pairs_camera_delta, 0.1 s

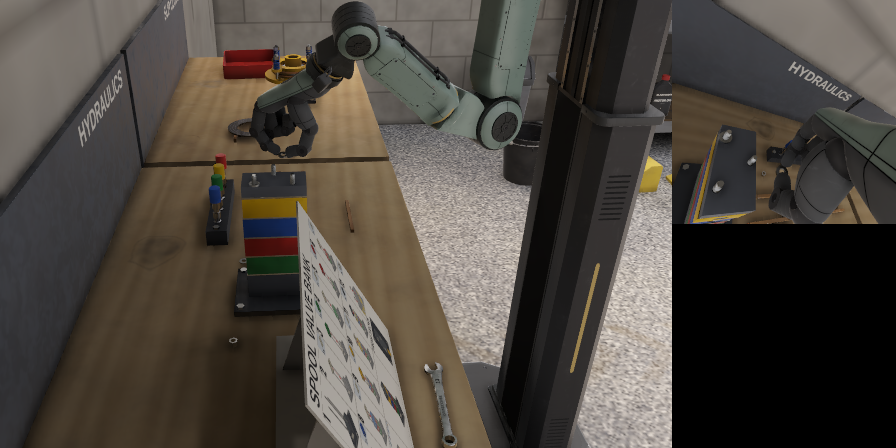R -94 -123 1164, -2 86 51, -91 -23 35, 3, tips 22 39 129, 24 69 131, 8 54 76, -14 51 67. Base. Camera 733, 1 -87 -50

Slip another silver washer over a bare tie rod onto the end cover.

position x=+13 y=+9 z=-48 rotation rx=-0.1 ry=-7.0 rz=-4.9 grip=-3 thumb thumb_x=+1 thumb_y=+6 thumb_z=-3 index index_x=+1 index_y=-6 index_z=-3 middle middle_x=+0 middle_y=+0 middle_z=+1 ring ring_x=+0 ring_y=+0 ring_z=+0 | base forward=+0 left=+0 turn_left=+0.0
